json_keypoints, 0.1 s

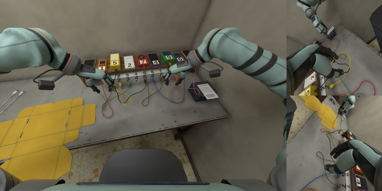R 423 -128 221, 1 0 -100, 17 99 0, 28, tips 13 19 104, 20 59 105, 5 60 105. L 364 159 245, 1 -1 -100, -30 95 -1, 30, tips 12 -18 105, 20 -61 105, 5 -61 105. Base. Head 0 48. Camera 122 4 536, 59 0 -81, 0 -100 0
{"right": {"points": [421.9, -127.9, 340.9, 418.8, -152.3, 220.9, 427.1, -104.6, 220.8], "thumb": [13.1, 18.6, 104.3], "index": [19.6, 59.4, 105.3], "middle": [5.0, 59.9, 105.3]}, "left": {"points": [363.3, 159.7, 364.6, 356.8, 182.8, 244.4, 371.8, 134.9, 244.8], "thumb": [12.4, -18.0, 104.9], "index": [20.4, -60.8, 105.5], "middle": [5.4, -60.8, 105.2]}, "base": [0.0, 0.0, 0.000], "head": [-0.001, 0.839]}

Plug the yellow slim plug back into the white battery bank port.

{"right": {"points": [423.2, -131.8, 339.4, 419.9, -155.6, 219.4, 428.2, -108.1, 219.4], "thumb": [13.8, 18.2, 104.0], "index": [19.6, 59.3, 105.4]}, "left": {"points": [364.4, 155.5, 364.3, 357.7, 179.1, 244.2, 372.6, 131.2, 244.4], "thumb": [12.5, -17.4, 104.8], "index": [19.6, -60.6, 105.5], "middle": [5.2, -60.6, 105.0]}, "base": [-40.6, -9.5, 0.034]}
